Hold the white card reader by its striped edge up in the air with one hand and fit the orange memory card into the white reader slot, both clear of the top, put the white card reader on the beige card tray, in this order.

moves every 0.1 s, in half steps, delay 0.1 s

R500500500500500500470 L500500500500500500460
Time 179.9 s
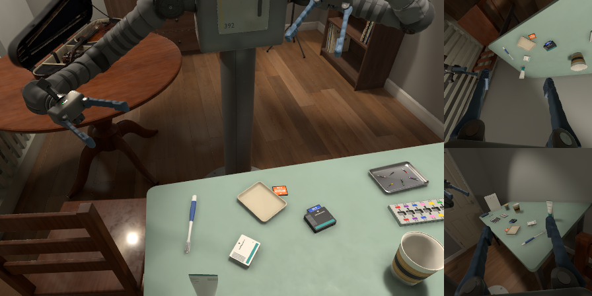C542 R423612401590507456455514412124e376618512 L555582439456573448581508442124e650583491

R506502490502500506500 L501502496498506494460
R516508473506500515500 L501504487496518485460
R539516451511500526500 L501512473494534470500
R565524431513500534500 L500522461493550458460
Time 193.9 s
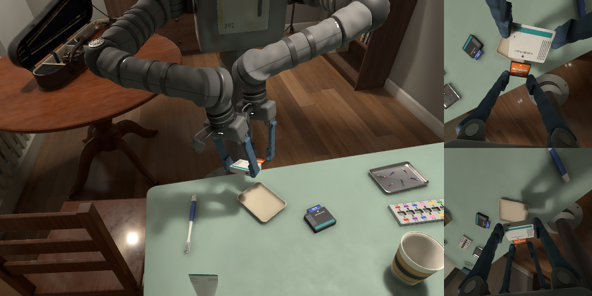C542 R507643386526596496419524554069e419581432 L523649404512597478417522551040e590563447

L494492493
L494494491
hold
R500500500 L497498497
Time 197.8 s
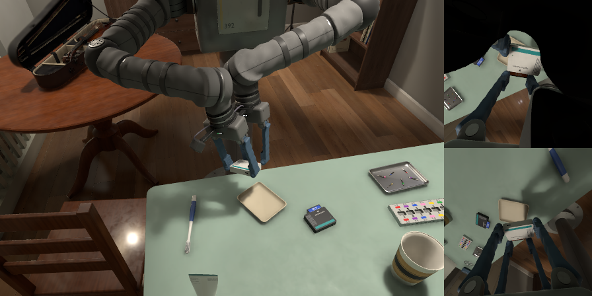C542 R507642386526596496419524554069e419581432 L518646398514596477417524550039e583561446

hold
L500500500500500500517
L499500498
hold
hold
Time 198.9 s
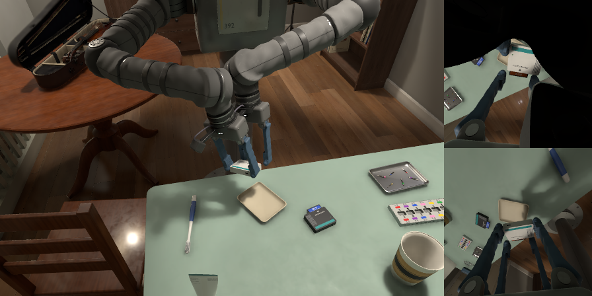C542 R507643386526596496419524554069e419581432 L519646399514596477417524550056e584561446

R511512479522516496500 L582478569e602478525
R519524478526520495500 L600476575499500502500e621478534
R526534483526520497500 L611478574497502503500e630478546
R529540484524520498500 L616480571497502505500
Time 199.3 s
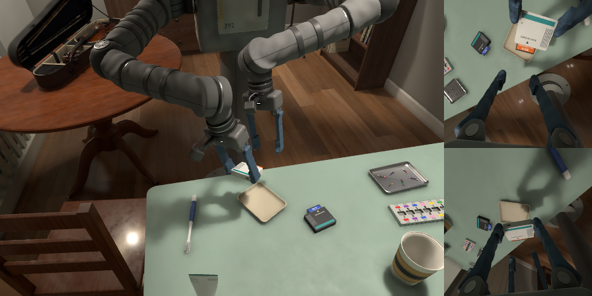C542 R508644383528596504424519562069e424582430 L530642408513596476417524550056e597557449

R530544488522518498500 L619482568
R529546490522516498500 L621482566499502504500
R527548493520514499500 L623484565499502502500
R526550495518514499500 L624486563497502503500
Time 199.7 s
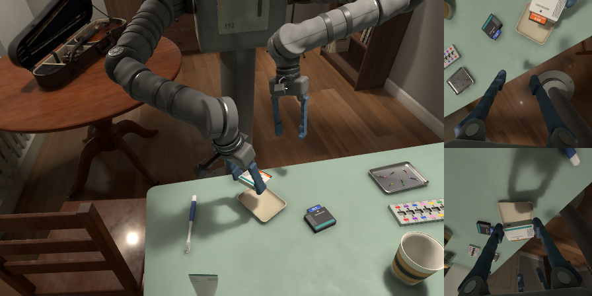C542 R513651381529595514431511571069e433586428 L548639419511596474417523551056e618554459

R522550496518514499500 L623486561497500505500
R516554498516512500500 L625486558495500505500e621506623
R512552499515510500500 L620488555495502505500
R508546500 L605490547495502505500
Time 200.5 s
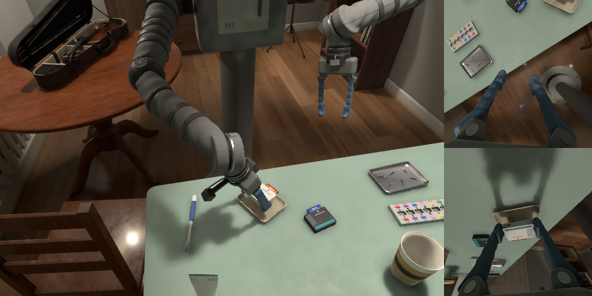C542 R517665380532592525438500579069e445593428 L582635435504595469417521551056e651555493

L502500501
hold
L500500500500500500500
R500502500
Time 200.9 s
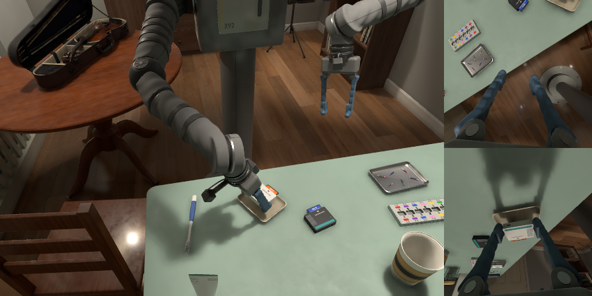C542 R518666380531592524438500579069e446593428 L583635436504595468417521551056e653556496

R500514500
R500528500
R500534500
R500532500
R500524500
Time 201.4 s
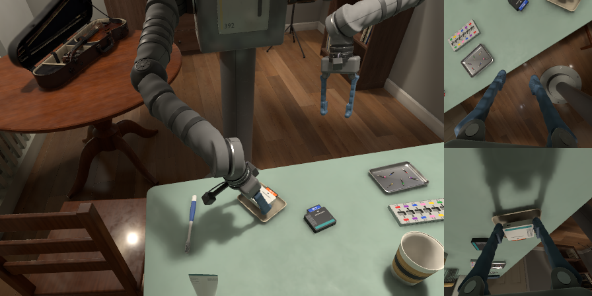C542 R517668380531592525438500579069e447595429 L583635436504595468417521551056e653556495

R500518500
R500512500
R500508500
hold
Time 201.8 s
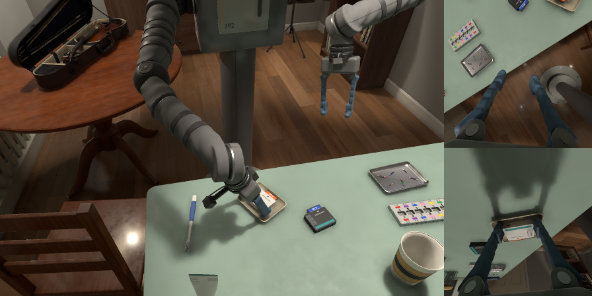C542 R518672380531592525438500579069e448596429 L583635436504595468417521551056e653556495

hold
R500502500
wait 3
R500500500500500500510
R500500500500500500509
hold
hold
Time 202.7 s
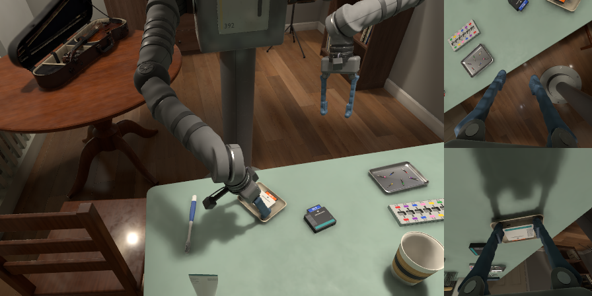C542 R518673380531592524438500579069e448597429 L583635436504595468417521551056e653556495

hold
hold
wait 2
R498478501
R497454505
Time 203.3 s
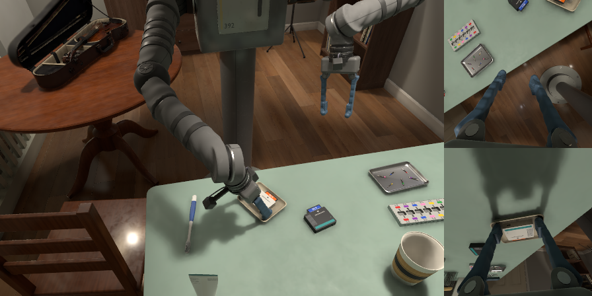C542 R518673380531592524438500579078e448597429 L583635436504595468417521551056e653556495

R493422512496502501500
R488402524490504503500
R482396534477506508500e400462506
R476402543464510512500
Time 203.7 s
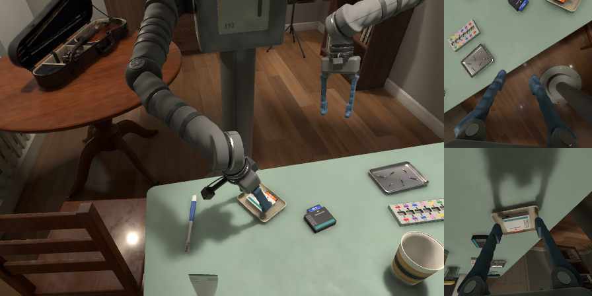C542 R517664381531592522439501579078e441592428 L583635436504595468417521551056e653556495

R473414548454512514500
R472426551448514514500
R475442546448514514500
R480456541448512516500
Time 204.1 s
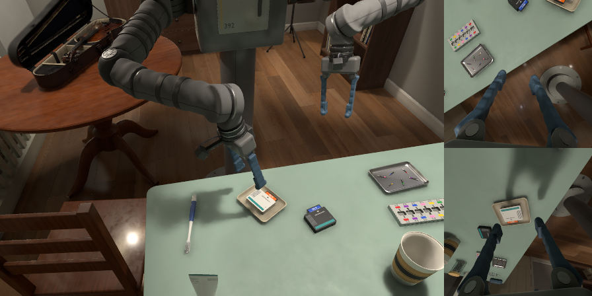C542 R513651387526597503443513581078e424587431 L583635436504595468417521551056e653556496

R486472526456510514500
R491482515466508511500
R496492507479506506500
R499496502488504503500
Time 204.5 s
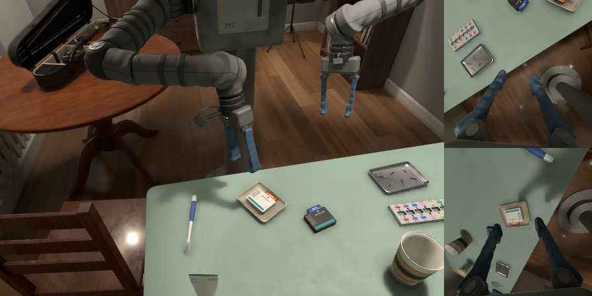C542 R510644393518595475447531579078e418583432 L583635436504595468417521551056e653556495

hold
hold
hold
hold
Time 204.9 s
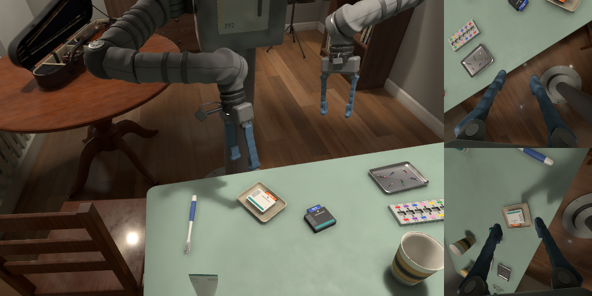C542 R510643393515593467448536577078e418582432 L583635436504595468417521551056e653556495

hold
hold
hold
hold
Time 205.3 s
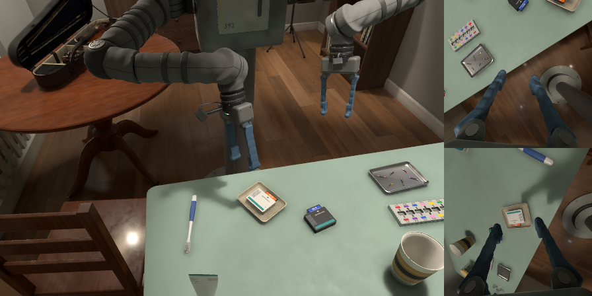C542 R510643393515593467448536577078e418582432 L583635436504595468417521551056e653556495

hold
hold
hold
hold
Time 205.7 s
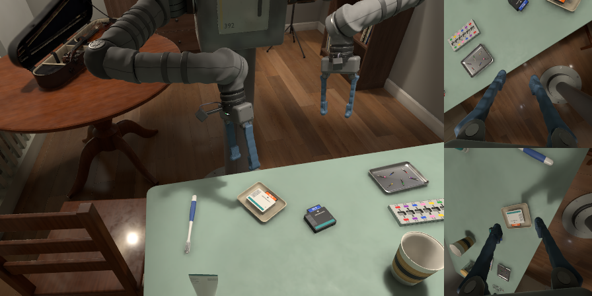C542 R510643393515593467448536577078e418582432 L583635436504595468417521551056e653556495

done
